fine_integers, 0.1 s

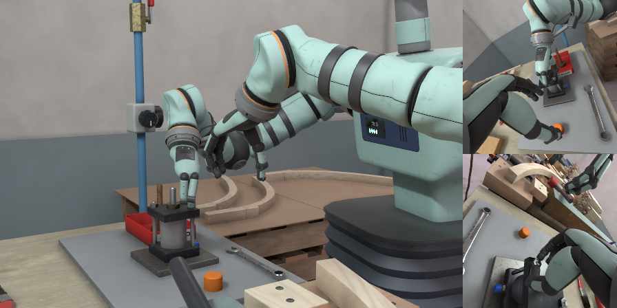R 503 -3 110, 0 0 -100, 26 97 0, 5, tips 15 24 90, 15 48 91, 6 36 62. L 456 131 200, -19 -17 -97, -66 75 0, 60, tips 12 -3 104, 20 -76 105, 5 -75 105. Base. Camera 706 865 346, -30 -94 -15, -95 31 0
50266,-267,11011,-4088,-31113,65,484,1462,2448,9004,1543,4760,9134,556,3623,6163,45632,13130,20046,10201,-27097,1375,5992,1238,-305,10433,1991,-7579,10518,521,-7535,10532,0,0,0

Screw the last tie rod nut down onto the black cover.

50317,-402,10952,-9554,-29875,67,0,1554,3315,8721,1746,3855,8686,553,3618,5934,45648,13105,20030,10206,-27095,1363,5996,1246,-285,10405,1983,-7553,10494,518,-7557,10534,10,-3,-1
